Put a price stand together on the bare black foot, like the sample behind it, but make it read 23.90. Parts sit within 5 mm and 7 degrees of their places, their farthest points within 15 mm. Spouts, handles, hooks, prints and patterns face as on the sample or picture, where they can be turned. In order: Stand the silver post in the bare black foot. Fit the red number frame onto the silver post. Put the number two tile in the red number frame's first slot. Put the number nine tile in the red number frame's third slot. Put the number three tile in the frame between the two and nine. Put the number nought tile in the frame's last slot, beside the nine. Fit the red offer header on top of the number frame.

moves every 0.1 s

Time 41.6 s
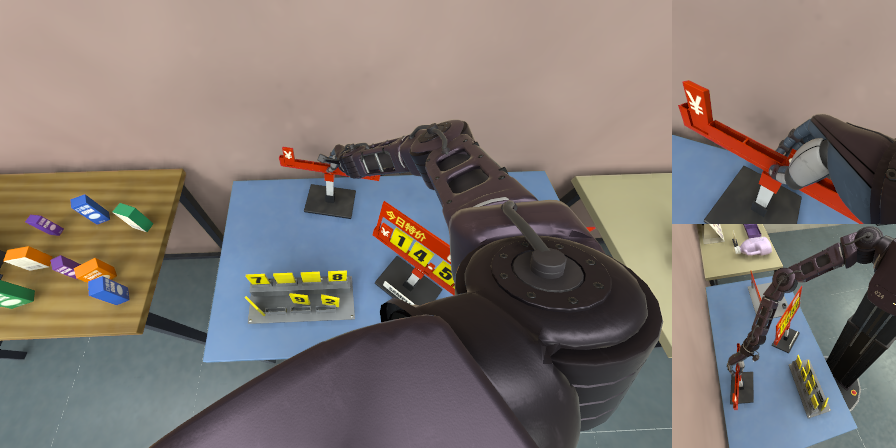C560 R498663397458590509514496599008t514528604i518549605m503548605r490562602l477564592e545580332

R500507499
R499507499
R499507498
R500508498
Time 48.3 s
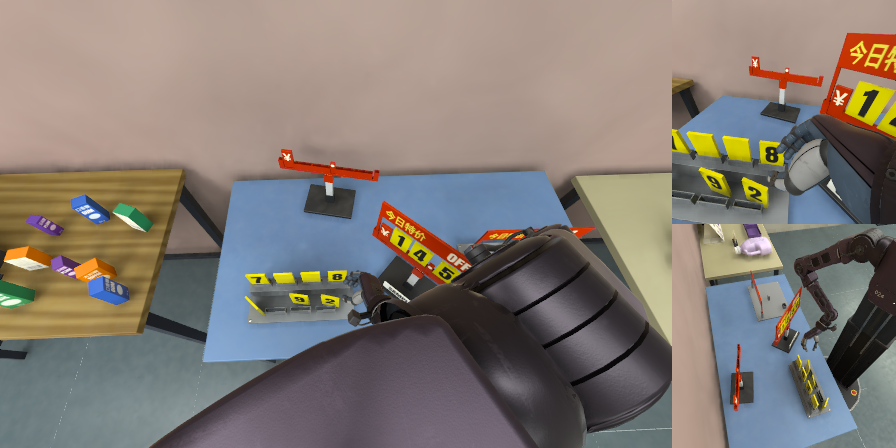C560 R509665304443581511519500598024t512521604i518558605m503558605r490559603l477560592e583596296

hold
hold
hold
R493511501e496508493
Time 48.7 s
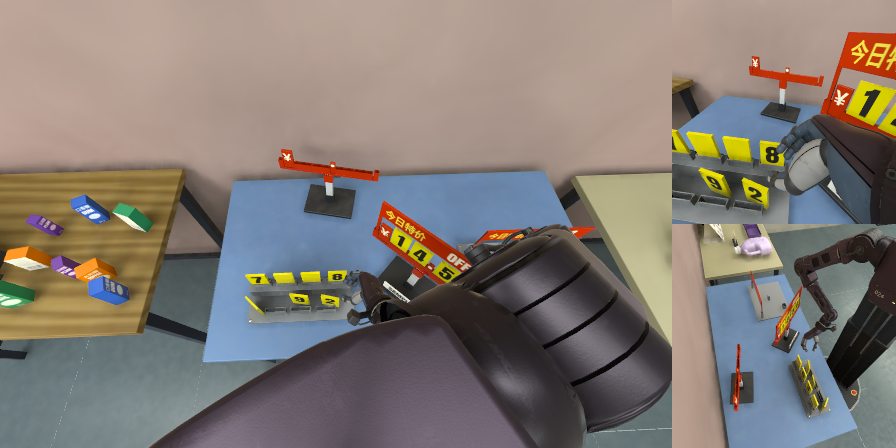C560 R509666304443581511519500598024t512521604i518558605m503558605r490559603l477560592e583596296

R487522502e490516487
R483529502500501501500e486522481
R482532502e482522482
R483532502
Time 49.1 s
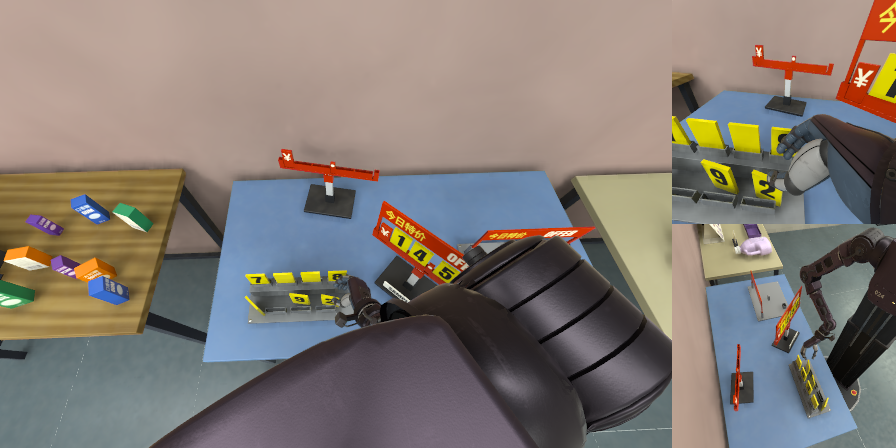C560 R502678305442581512520500598024t512521604i518558605m503558605r490559603l477560592e577604290

R485529502500501500500
R489525502
R494522501
R497518500e491508490
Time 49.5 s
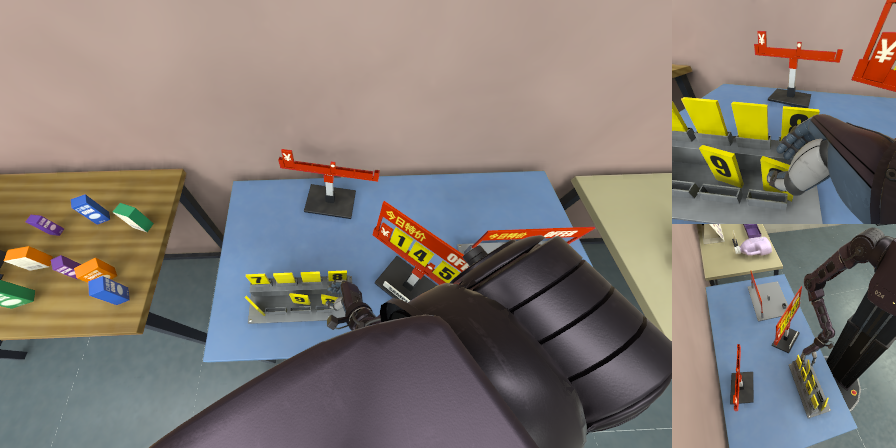C560 R499688306442580512520500598024t512521604i518558605m503558605r490559603l477560592e570610286

R499514499e494506489
R500508499e498503493
hold
hold
R499500500
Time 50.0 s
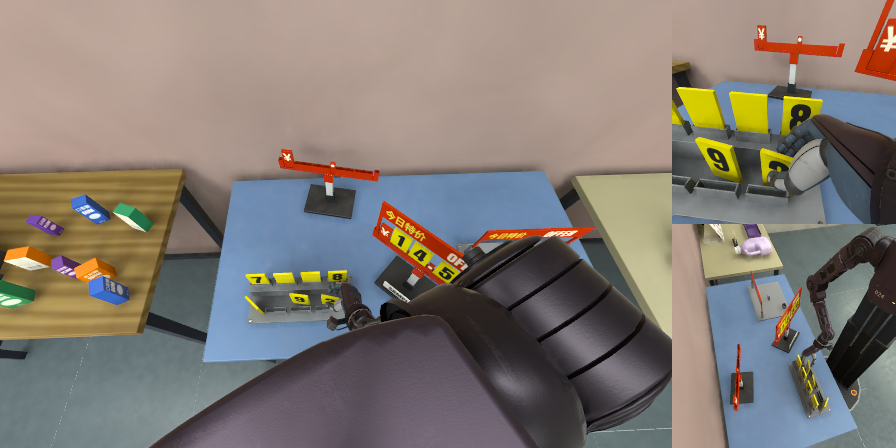C560 R499691306442581512520500598024t512521604i518558605m503558605r490559603l477560592e568612283

hold
Rt501512500i500492500m500491500
hold
Ri500492500m500490500
Ri500493500
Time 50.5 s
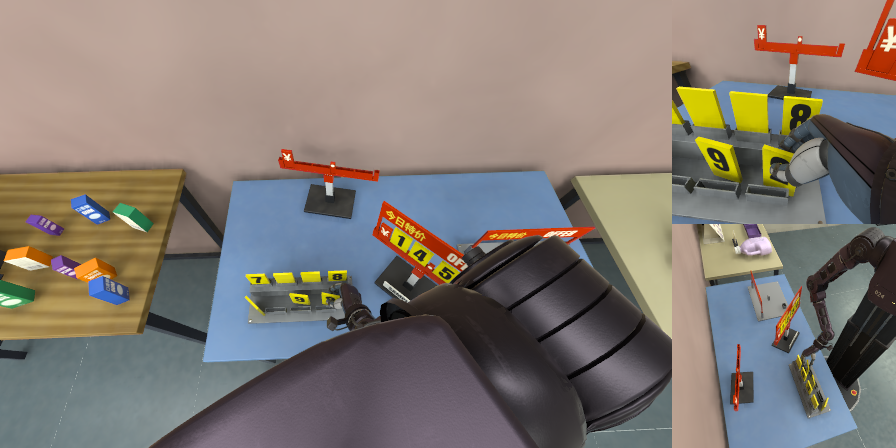C560 R499691306442581512520500598006t513532604i518550605m503549606r490559603l477560592e568612283

Rt500501500
Rt500502500i500496500m500495499
Rt499504500i500495499m500494498
Rt499506499i500494498m500494497
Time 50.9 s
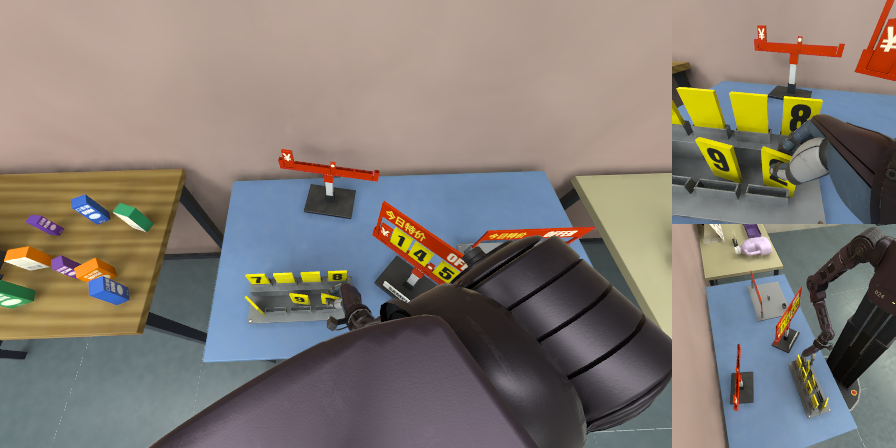C560 R499691306442581512520500598003t513530605i518546606m503546606r490559603l477560592e568612283

Rt499509497i499494497m500494496
Rt499511495m500495496
Rt499512495m501497497
hold
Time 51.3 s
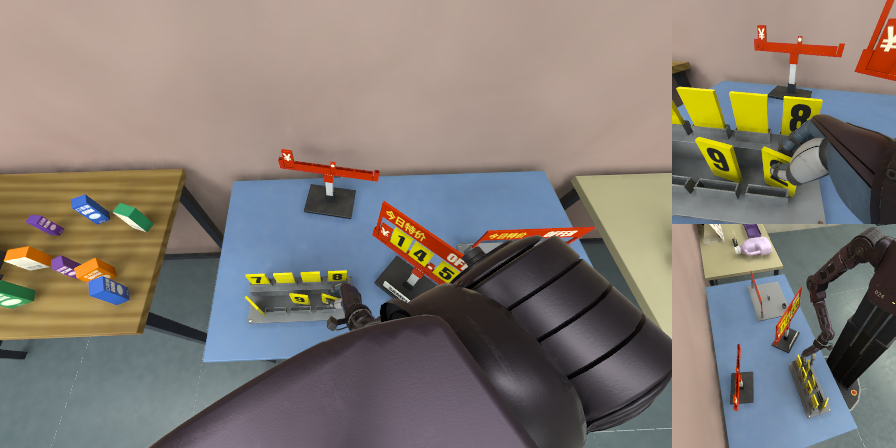C560 R499691306442581512520500598002t512531605i517545605m503545604r490559603l477560592e568612283

hold
R499478500
R499455500
R499443500e526480514
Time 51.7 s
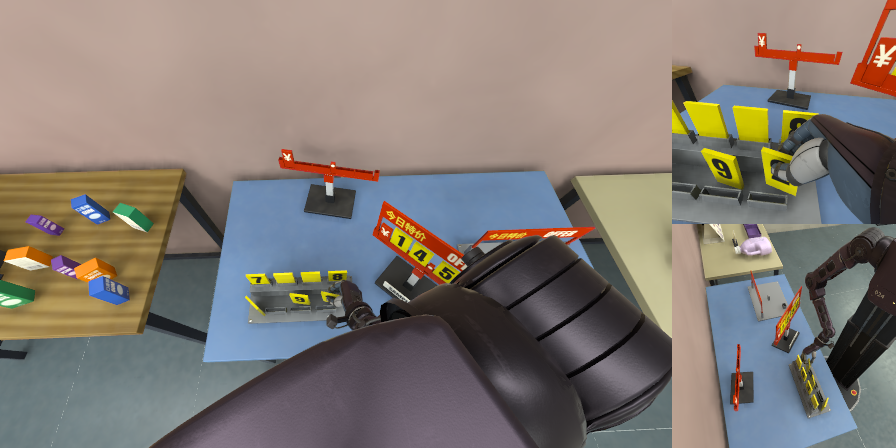C560 R499683306442581512520500598002t512531604i517546605m504546604r490559603l477560592e573609284

R498441501
R496443504501499500500e520483506
R494445507e517487500
R491455513e510493500
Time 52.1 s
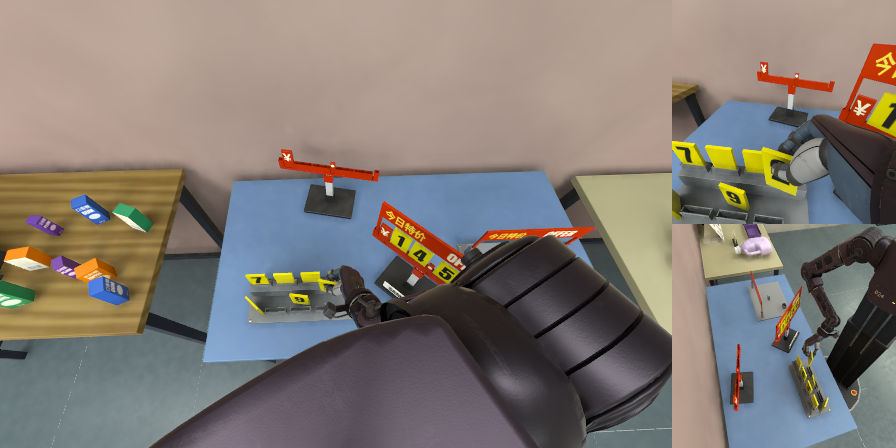C560 R498660307442581512520499598002t512531604i517546605m504546604r490559603l477560592e581602287

R487467519
R483480531501499500500
R481489541
R481493550
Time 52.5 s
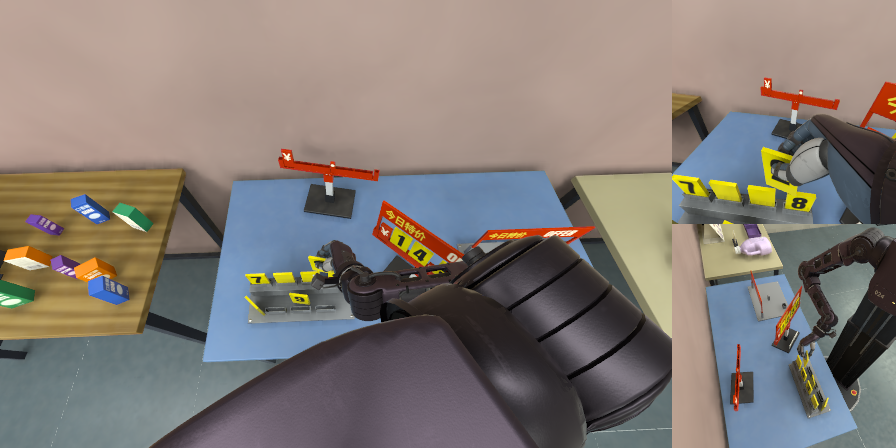C560 R492650319442581512519499598002t512531604i517546605m504546604r490559603l477560592e579602293

R483493553501500500500e485494528
R485493556502500500500e485491529
R487493556502499500500e486490527
R488493557e486491525
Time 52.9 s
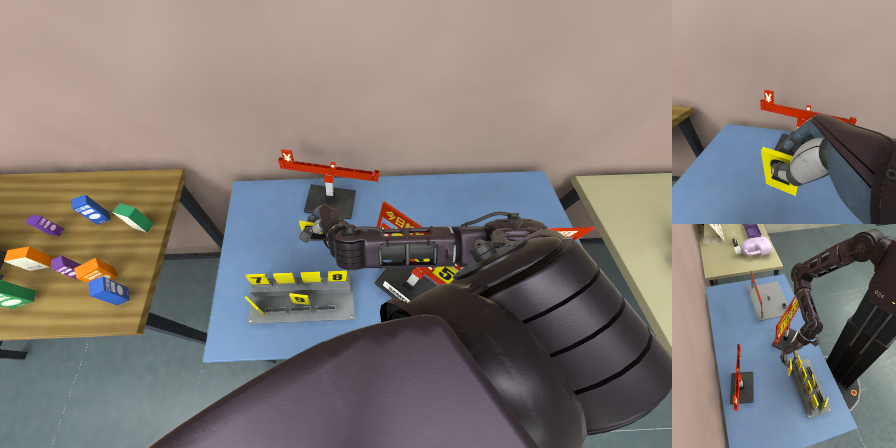C560 R486648341442580513518497598002t512531604i517546605m504546604r490559603l477560592e573599304

R489492557e485491525
R490492556501500500500e484491524
R491492556e482490523
R492493555501499500500
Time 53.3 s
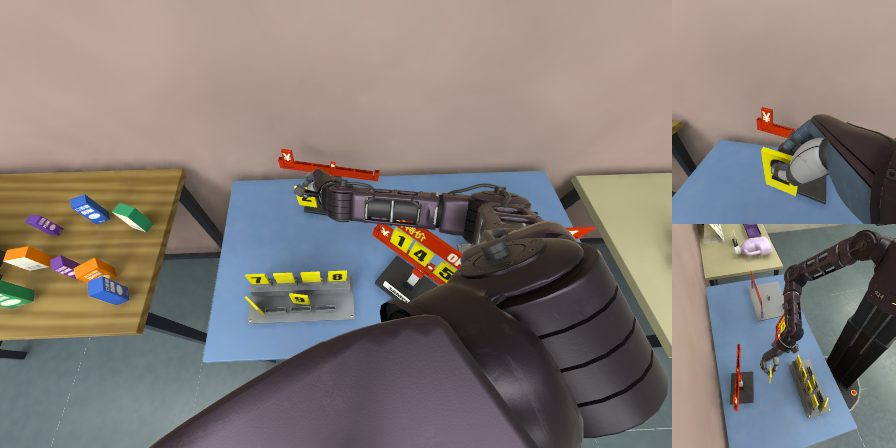C560 R482645365442580513517496598002t512531604i517546605m504546604r490559603l477560592e565595313

R493493554
R493493549501500500500
R494494543
R495495535501500500500
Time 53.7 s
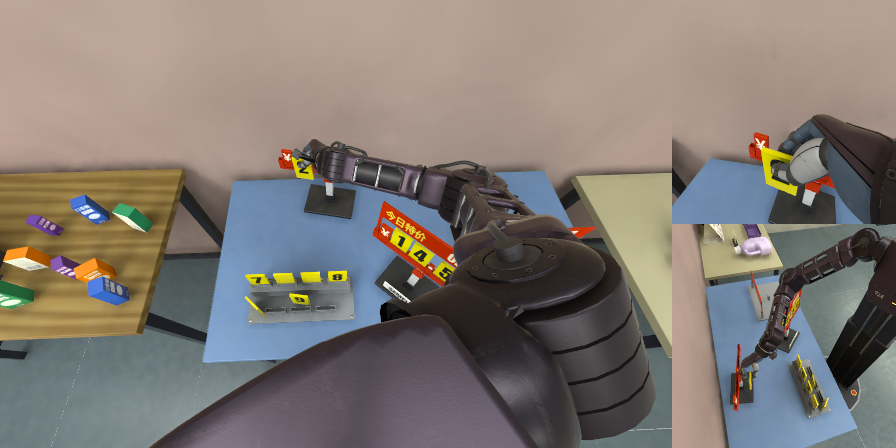C560 R479642385441580513517496599002t512531604i517546605m504546604r490559603l477560592e556592321

R497496528
R497497521
R498498515e489492508
R498498507
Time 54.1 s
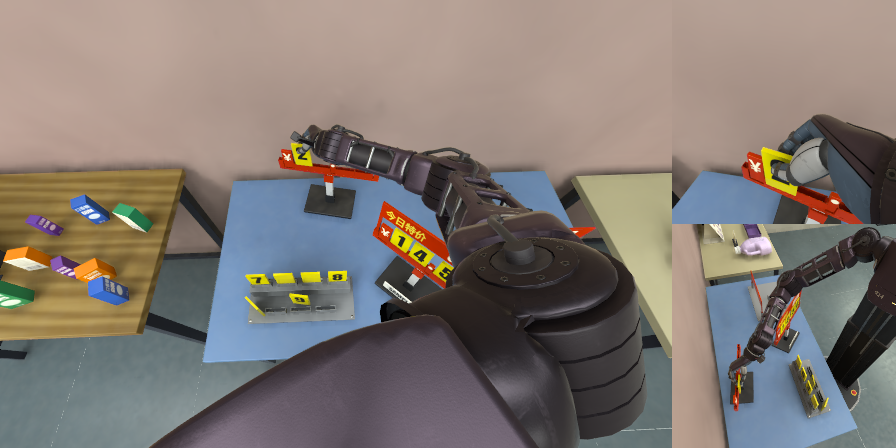C560 R478641395441580514516495599002t512531604i517546605m504546604r490559603l477560592e550589325

hold
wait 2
R500499499
hold
hold
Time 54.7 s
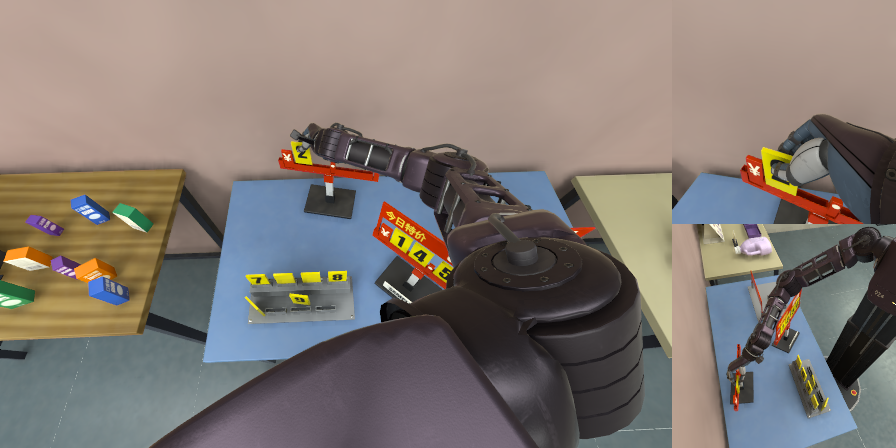C560 R478641396441580514517495598002t512531604i517546605m504546604r490559603l477560592e550589325

hold
hold
R500499498
R500499497
hold
R500499498
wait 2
